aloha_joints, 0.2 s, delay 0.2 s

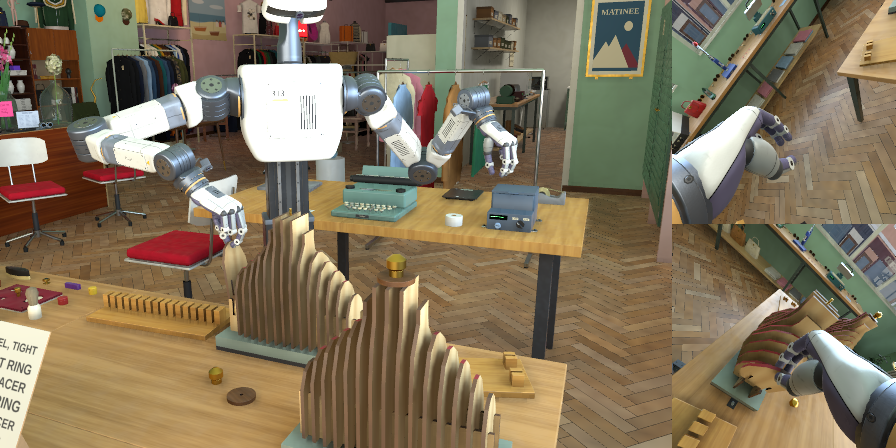R joints 45 69 -61 118 86 -45 -20, 458 -208 247, 2 9 -100, 51 86 9, 2, tips 15 40 124, 22 58 125, 5 57 124, -10 40 66, -21 39 59. L joints -25 37 66 132 53 -100 11, 285 547 346, 0 0 -100, -88 -47 0, 23, tips 15 -28 124, 23 -66 126, 6 -66 125, -10 -40 66, -22 -39 60. Torso joints 814. Base. Camera 1807 -250 637, -94 20 -26, 21 98 -1
[-0.442, 0.648, 1.159, 2.296, 0.918, -1.747, 0.187, 0.24, 0.015, -0.028, 0.124, 0.023, -0.066, 0.126, 0.006, -0.066, 0.125, -0.010, -0.040, 0.066, -0.022, -0.039, 0.060, 0.793, 1.202, -1.060, 2.051, 1.492, -0.790, -0.352, 0.02, 0.015, 0.040, 0.124, 0.022, 0.058, 0.125, 0.005, 0.057, 0.124, -0.010, 0.040, 0.066, -0.021, 0.039, 0.059, 0.814, 0.000, 0.000, 0.000]

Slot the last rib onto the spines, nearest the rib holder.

[-0.442, 0.647, 1.158, 2.296, 0.918, -1.746, 0.187, 0.24, 0.015, -0.027, 0.125, 0.023, -0.066, 0.126, 0.006, -0.066, 0.125, -0.010, -0.040, 0.067, -0.021, -0.039, 0.060, 0.788, 1.197, -1.060, 2.059, 1.483, -0.780, -0.341, 0.00, 0.015, 0.047, 0.122, 0.021, 0.054, 0.124, 0.004, 0.054, 0.123, -0.010, 0.040, 0.066, -0.021, 0.039, 0.059, 0.814, 0.000, 0.000, 0.000]
